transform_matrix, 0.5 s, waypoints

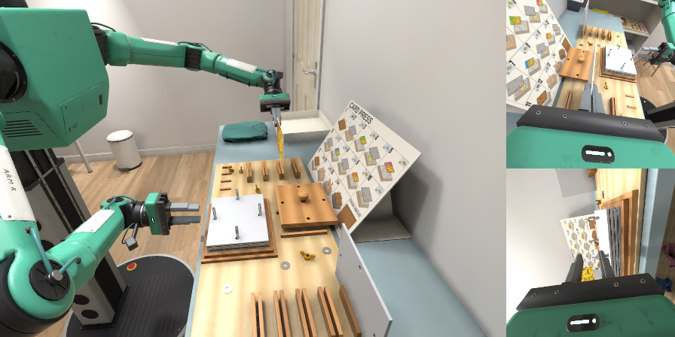R 413 -175 902, 100 0 -9, -9 0 -100, 30. L 681 166 1008, 0 -86 -51, -100 0 1, 1. Base. Camera 576 -731 1360, 0 86 -51, 100 -5 -7
right matrix: 0.001 -0.095 0.995 0.413 -1.000 0.001 0.001 -0.175 -0.001 -0.995 -0.095 0.902; gripper: 0.030
left matrix: 0.011 -1.000 -0.002 0.681 -0.510 -0.004 -0.860 0.166 0.860 0.011 -0.510 1.008; gripper: 0.001
base: 0.000 0.000 0.000

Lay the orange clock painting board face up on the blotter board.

right matrix: 0.001 -0.004 1.000 0.434 -1.000 -0.002 0.001 -0.171 0.002 -1.000 -0.004 0.997
left matrix: 0.458 -0.849 -0.265 0.668 -0.502 0.000 -0.865 0.050 0.734 0.529 -0.426 1.044; gripper: 0.000
